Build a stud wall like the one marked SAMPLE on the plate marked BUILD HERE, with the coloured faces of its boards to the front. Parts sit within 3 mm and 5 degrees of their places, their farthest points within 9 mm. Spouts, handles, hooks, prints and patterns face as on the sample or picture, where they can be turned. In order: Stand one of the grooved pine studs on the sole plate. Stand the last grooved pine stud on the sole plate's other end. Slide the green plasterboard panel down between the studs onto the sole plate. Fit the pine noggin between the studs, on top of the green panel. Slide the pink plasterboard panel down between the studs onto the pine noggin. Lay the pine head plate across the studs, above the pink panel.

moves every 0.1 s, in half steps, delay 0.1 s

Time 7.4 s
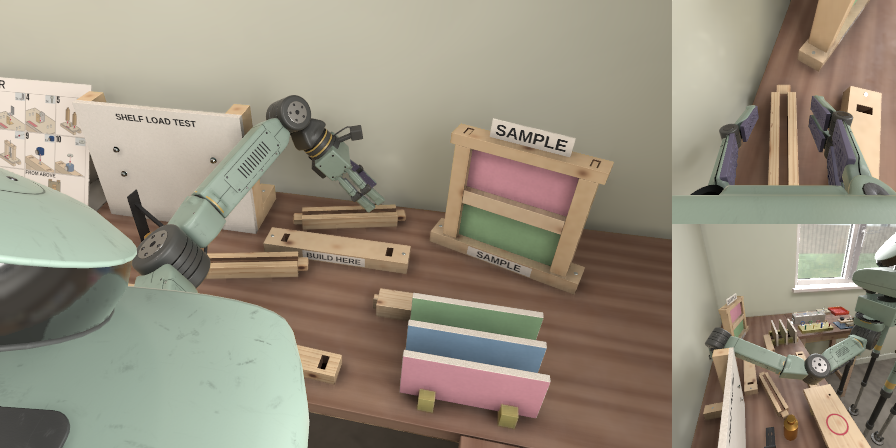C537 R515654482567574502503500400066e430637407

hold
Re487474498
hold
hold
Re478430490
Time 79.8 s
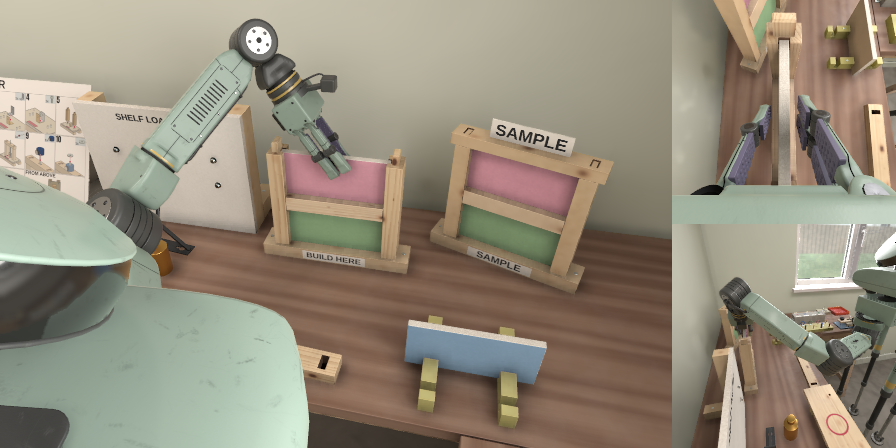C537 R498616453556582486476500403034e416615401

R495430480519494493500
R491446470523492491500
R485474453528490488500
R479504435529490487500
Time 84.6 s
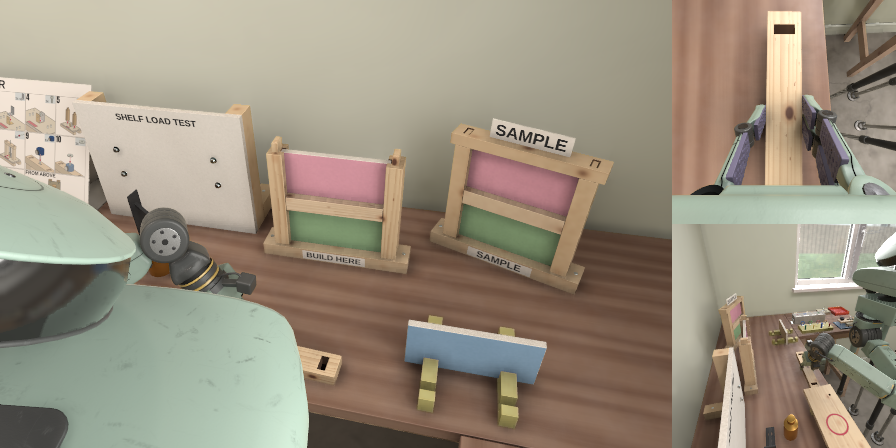C537 R463668389548587486472500404043e363646350

hold
hold
R500486500
R500468500
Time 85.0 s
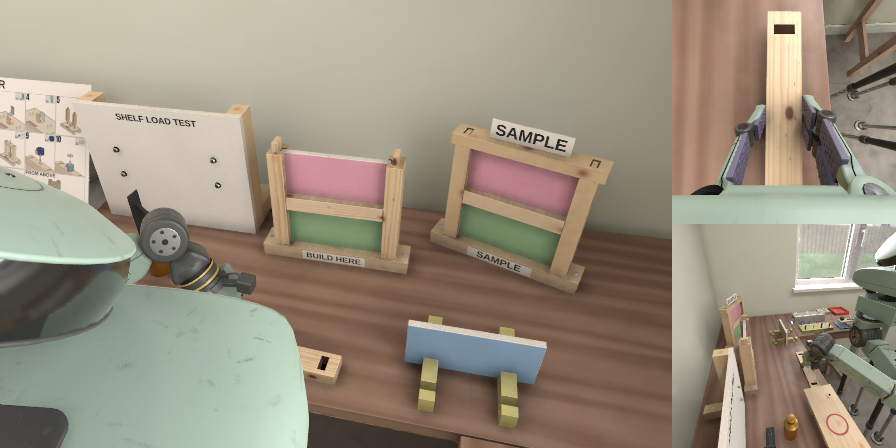C537 R463668389548587486472500404043e363646350

R501446502
R501426502502500499500
R503406505504500500500
R504398507504498500500
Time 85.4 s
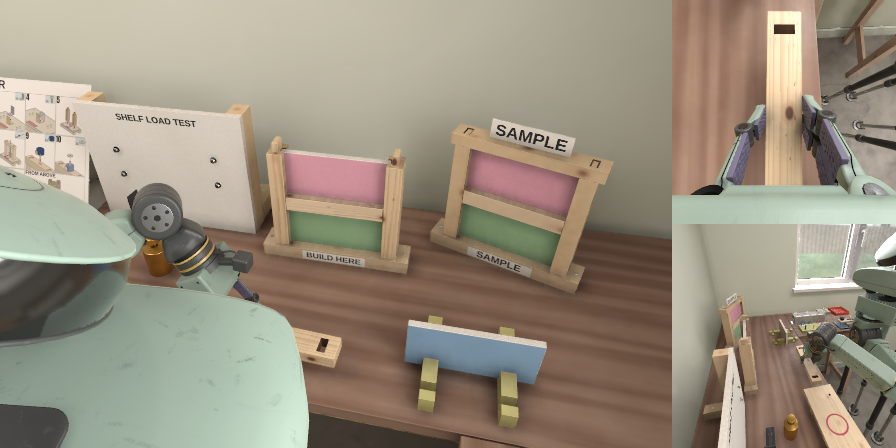C537 R464655389548587487472501404043e363639353

R506392510503498498500
R507394512505498497500
R510394517505498497500
R515394524506498499500e521428522
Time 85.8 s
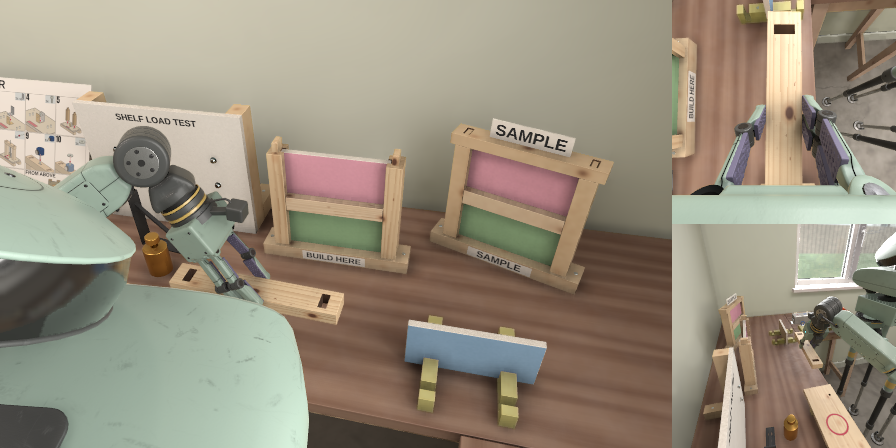C537 R465632391549587491474505404043e366625358

R522398536508498498500e528428527
R530408549511496495500e535434530
R539428567514494496500
R549450583516494495500
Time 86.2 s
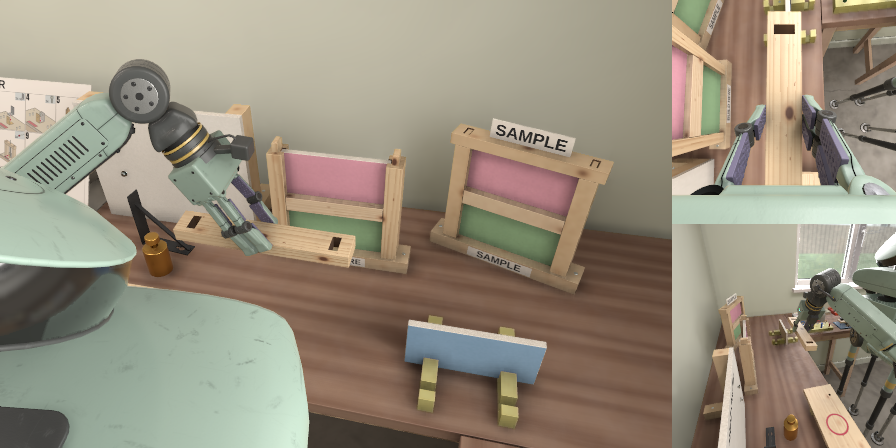C537 R470612400551586498476512404043e372611364

R552476592516494495500
R552492600516494495500
R548492600515492493500
R542482599513492494500
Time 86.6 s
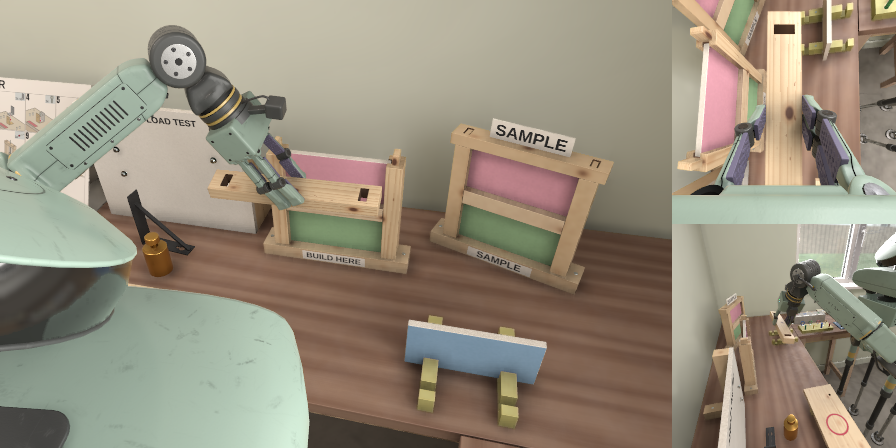C537 R481607419553584508480522404043e381604374

R533464595503494498500
R528452591496496500500
R533458592486500504500
R540478588478504506500
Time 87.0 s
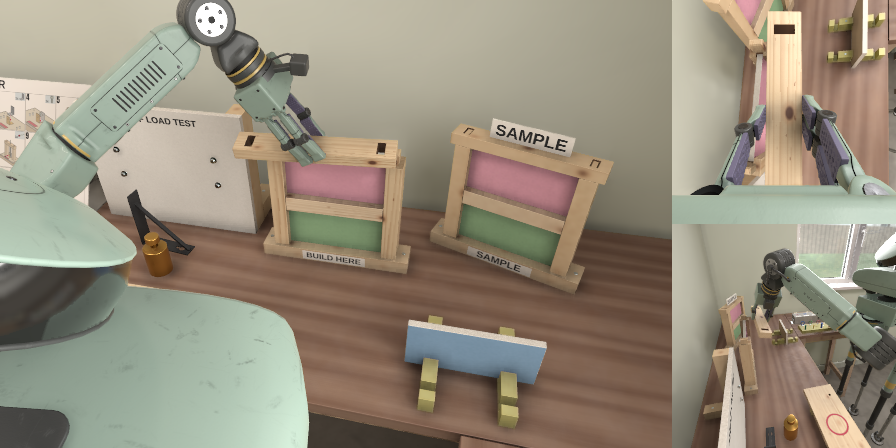C537 R488598439554584510483522404043e395598384

R538498573474506507500
R530514552478504506500
R516524530484504505500
R506526513490502504500
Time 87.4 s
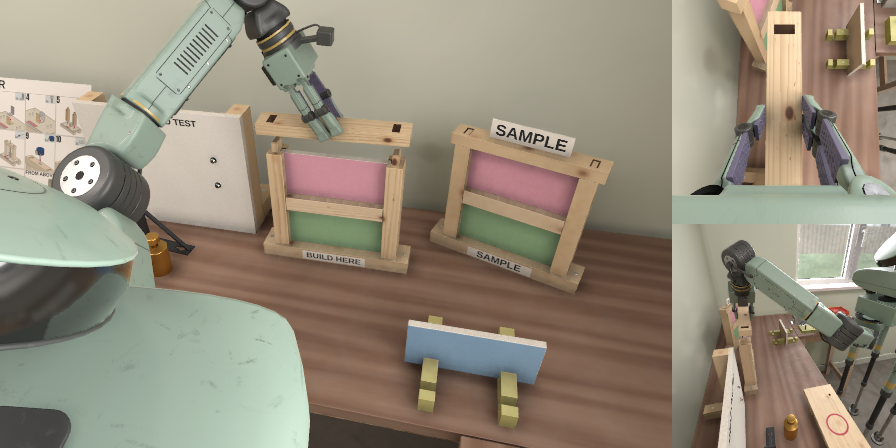C537 R495598453550586493479504402043e418593395

R500518504
R500506500498500501500
hold
R500500500
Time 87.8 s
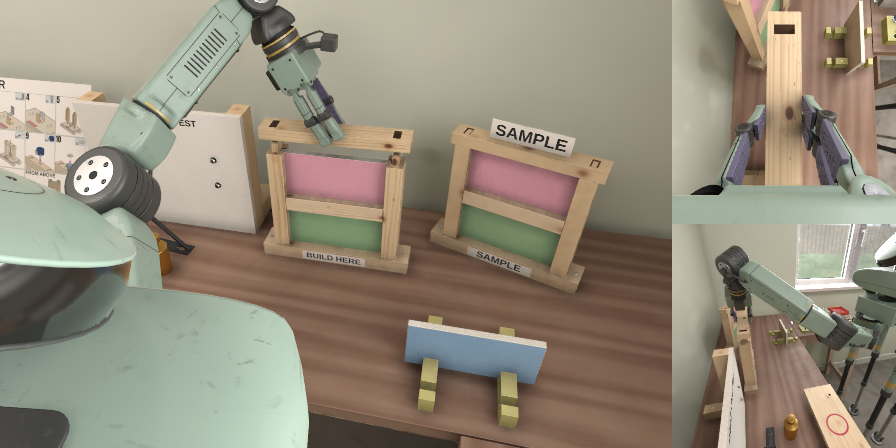C537 R496601453549587489478500402043e422595396

hold
R500504500500502500500
R500510500
R500512500500502500500
R500512500
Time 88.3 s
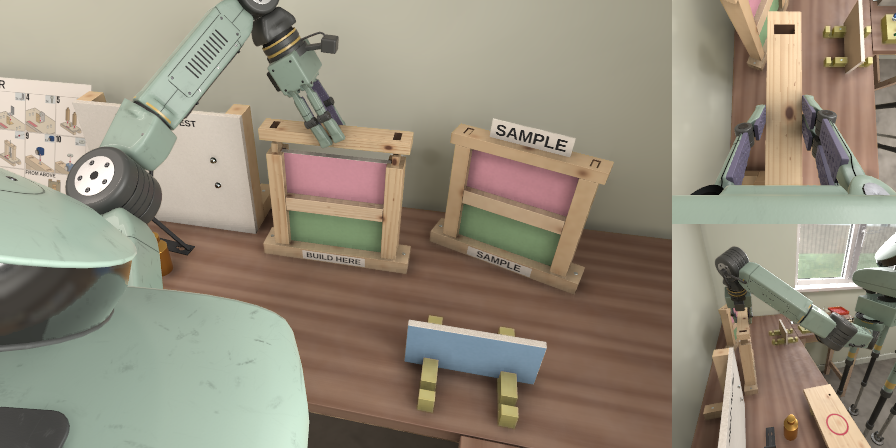C537 R496602453549587489477500403043e422595397

R500510500
R500512500
R500512500
R498514501
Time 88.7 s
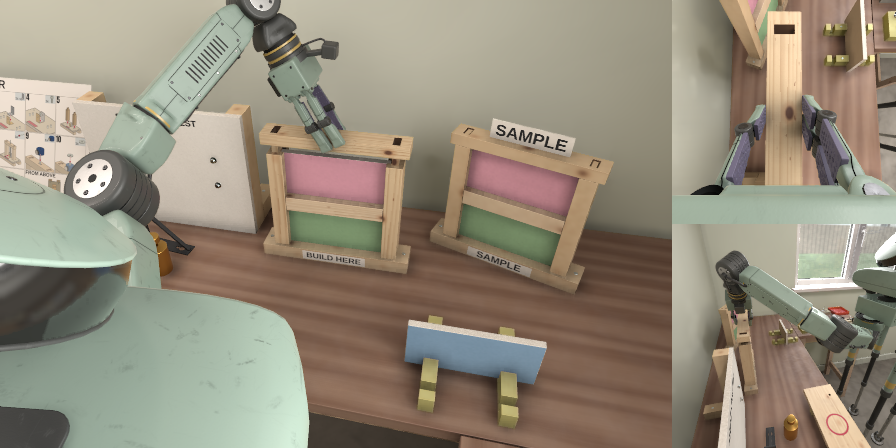C537 R496604453549587489477500403043e421597397

R498516501
R499518503
R499520503
R499520503
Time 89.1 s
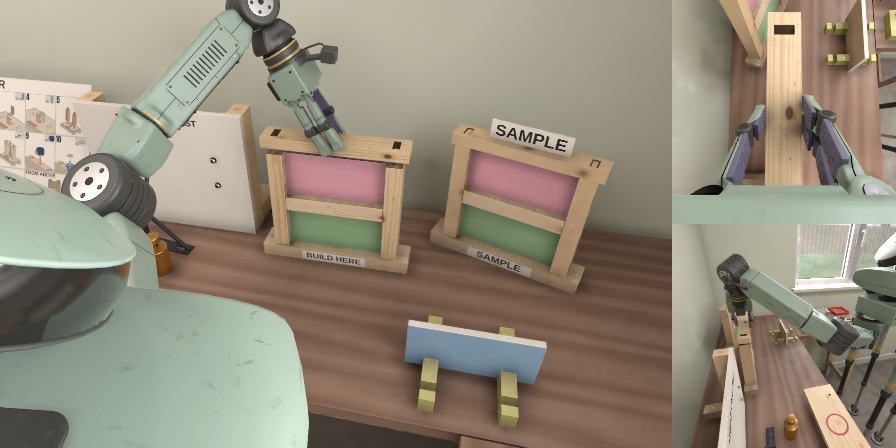C537 R496606453549586489476501403043e419598397

R498518501
R499518503499498503500
R499520503
R499518503
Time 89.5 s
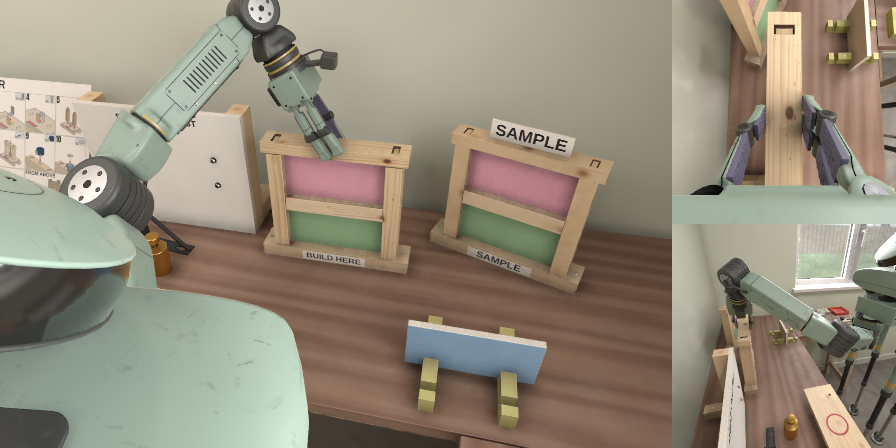C537 R495608453549587489477500403043e418599397

R499500503500500500500
R499500503
hold
hold
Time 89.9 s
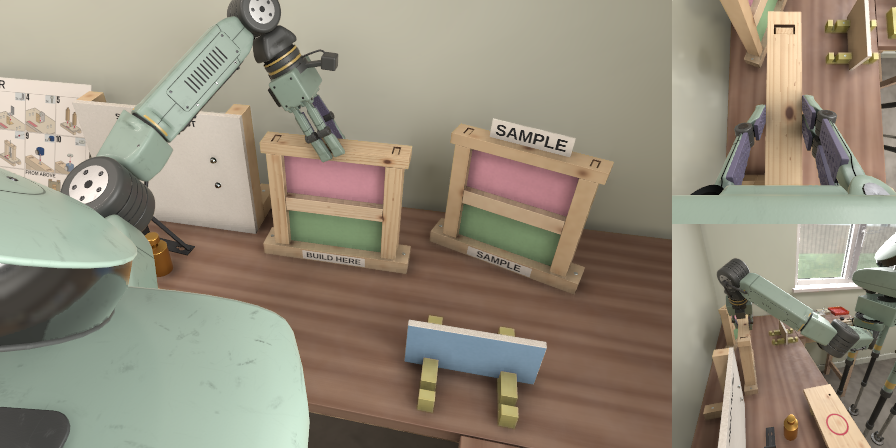C537 R495608454549586488477500403043e418599397

hold
hold
R498500501501500502521
hold
R500500500
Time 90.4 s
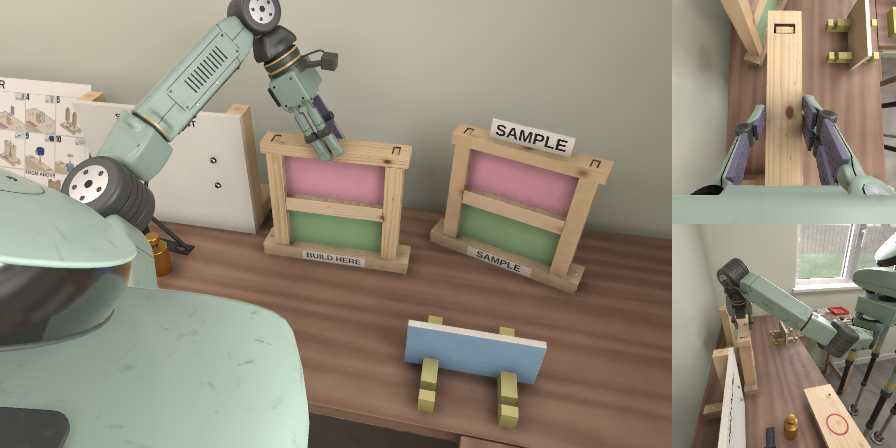C537 R495608454548587489477500403047e418599397

hold
hold
hold
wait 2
R500490500
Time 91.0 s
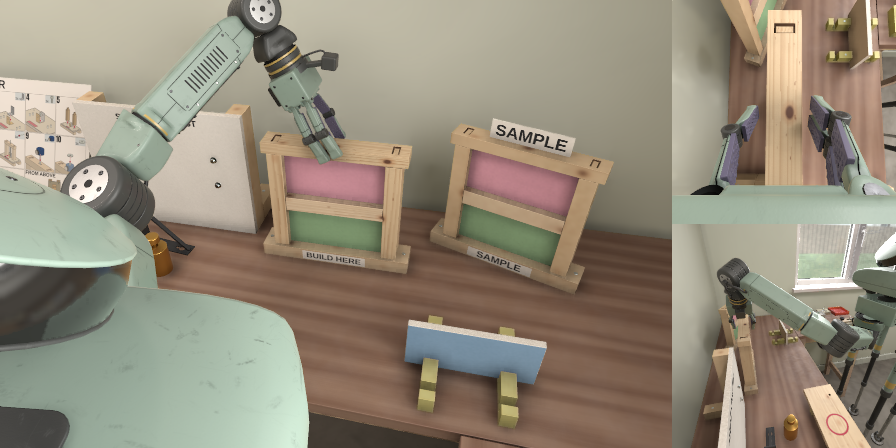C537 R495608454548587489477500403064e418599397

R500476500
R501458497
R497452495500500500516
R487462487
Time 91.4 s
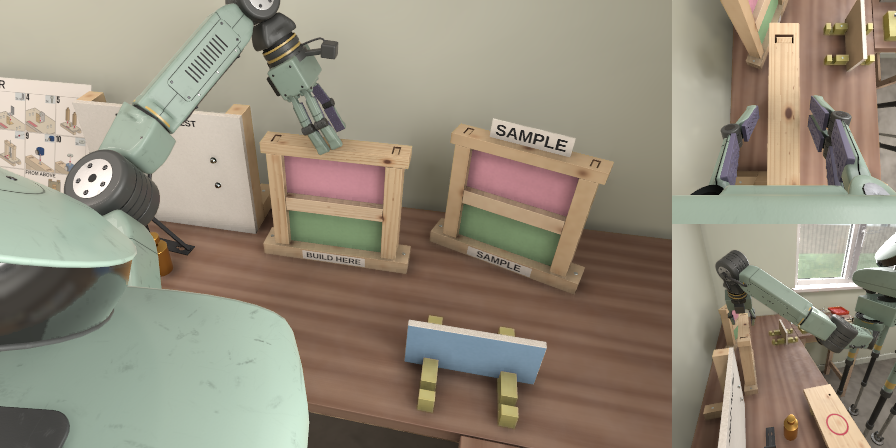C537 R495602453548587489477500403064e421596397

R474476476
R457490461
R444496448
R433498438
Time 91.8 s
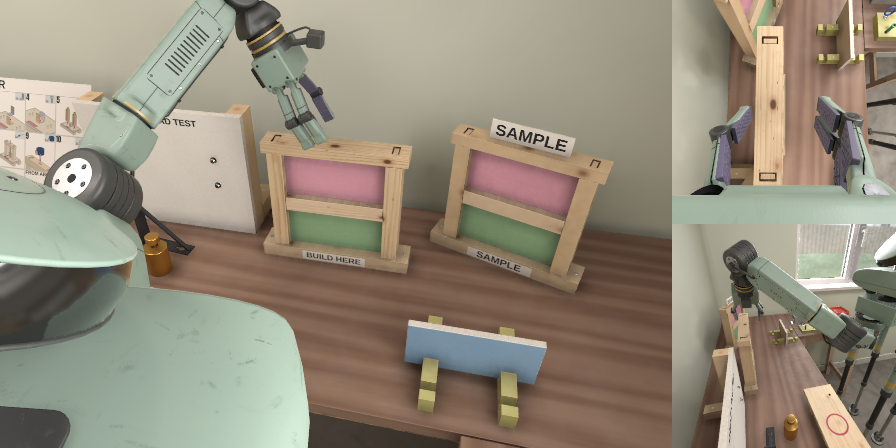C537 R489598447548587489477501403080e416594394

R429500434
R426500430
R427500432
R434500439
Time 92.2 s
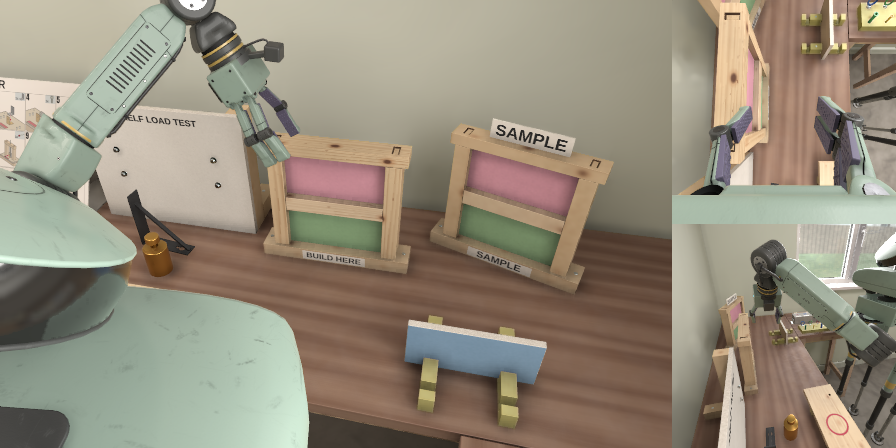C537 R474598433549587490477501403080e398597386

R445502449
R461500463
R475500475
R488500488
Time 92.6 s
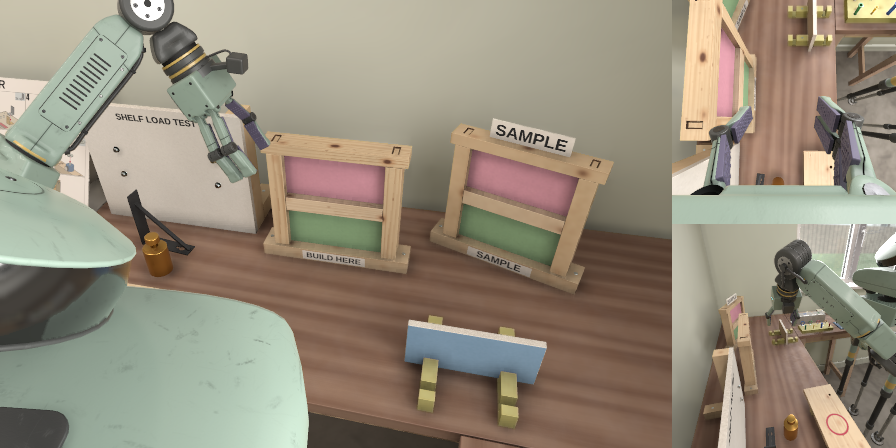C537 R464597424549587490477501403080e387600377

hold
hold
hold
hold
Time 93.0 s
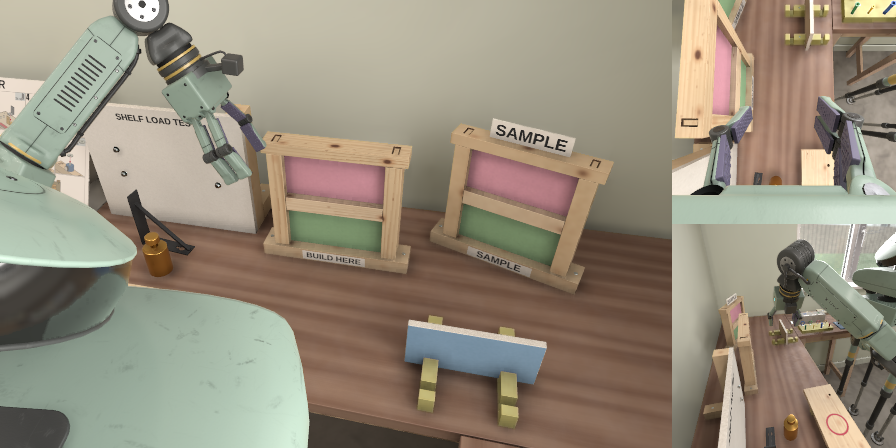C537 R463598423548587489477500403080e386600377

hold
hold
hold
hold
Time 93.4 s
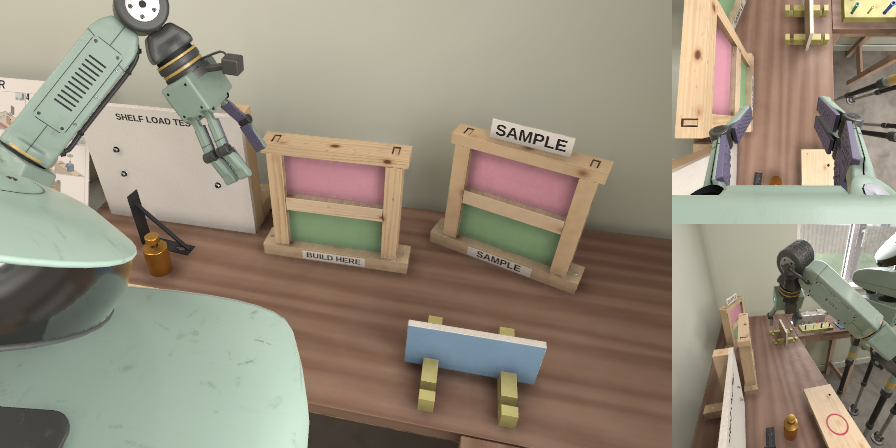C537 R463598423548587489477500403080e386600377

hold
hold
hold
hold
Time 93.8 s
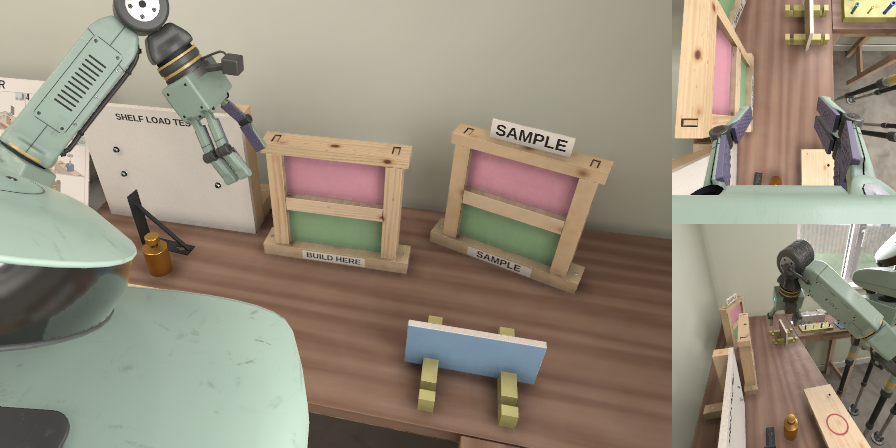C537 R463598423548587489477500403080e386600377

done
